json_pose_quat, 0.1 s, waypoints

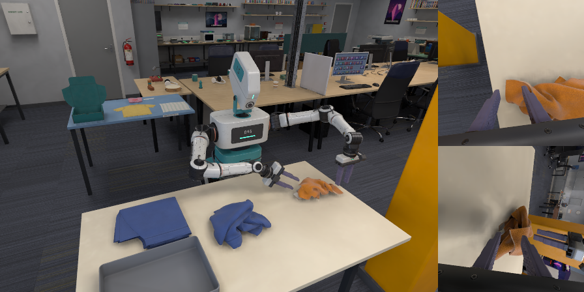R 411 152 823, 21 85 -48, 11 47 88, 46. L 513 390 836, 0 0 -100, -1 -100 0, 50. Base. Camera 1303 -677 1635, -82 35 -46, 39 92 1
{"right": {"position": [0.411, 0.152, 0.823], "rotation": [0.062, 0.104, 0.855, 0.505], "gripper": 0.046}, "left": {"position": [0.513, 0.390, 0.836], "rotation": [0.001, 1.000, -0.005, 0.002], "gripper": 0.050}, "base": [0.000, 0.000, 0.000]}

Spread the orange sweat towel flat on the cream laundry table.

{"right": {"position": [0.411, 0.167, 0.819]}, "left": {"position": [0.513, 0.390, 0.825], "rotation": [0.000, 1.000, 0.000, 0.000]}, "base": [-0.001, 0.000, 0.000]}
